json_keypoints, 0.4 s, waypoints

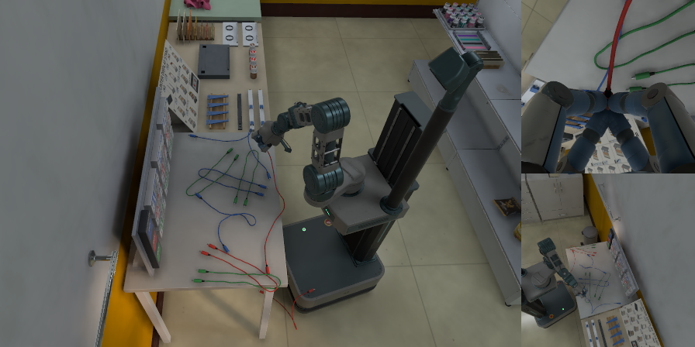R 319 -308 925, 24 -46 -86, 90 -21 37, 4, tips 0 -15 155, 14 0 155, 0 8 152, -8 0 152. Base. Camera 750 764 2189, -23 -57 -79, -94 33 4
{"arm": {"points": [290.1, -252.6, 1027.2, 307.8, -305.0, 920.1, 329.9, -310.3, 929.1], "thumb": [0.0, -15.0, 154.8], "index": [13.5, 0.0, 155.0], "middle": [0.0, 8.4, 152.0], "ring": [-8.3, 0.0, 152.1]}, "base": [0.0, 0.0, 0.000]}

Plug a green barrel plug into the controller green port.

{"arm": {"points": [266.1, -304.2, 967.0, 285.2, -362.4, 863.3, 302.9, -367.2, 871.2], "thumb": [0.0, 8.0, 139.0], "index": [-21.4, 0.0, 126.0], "middle": [0.0, -21.1, 128.2], "ring": [21.2, 0.0, 128.4]}}
